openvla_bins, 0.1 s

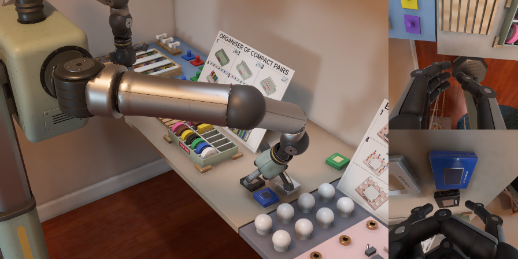R 185 149 1550, -35 51 79, -79 30 -54, 63, tips 0 -50 143, 23 -44 48, 0 31 147, -23 -45 45. L -233 -161 1821, 3 84 55, 54 45 -72, 10, tips 0 15 145, 23 -13 147, 0 -13 147, -23 -13 146. Base. Camera 1020, -3 -84 -55

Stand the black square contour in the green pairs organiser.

128 132 131 128 128 128 128 128 128 128 128 128 128 128 128 128 128 128 128 128 128 128 128 128 128 20 128 128 128 128 128 128 128 128 128 128 128 128 128 128 128
